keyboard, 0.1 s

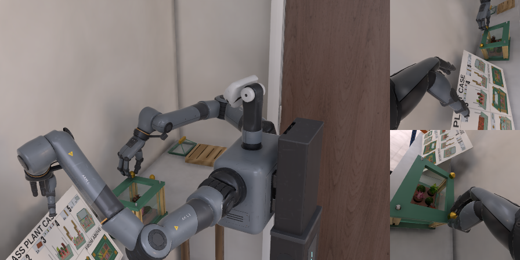R -263 842 1580, -6 100 7, -74 1 -67, 17, tips 17 29 124, 25 63 125, 6 62 124, -14 43 57. L -422 682 1122, 0 100 1, 37 1 -93, 96, tips 17 13 122, 29 -106 123, 6 -107 125, -18 -107 121. Camera 1015, -1 39 92, 100 3 0

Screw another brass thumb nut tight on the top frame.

R> e5 x15 thumb 0 1 0
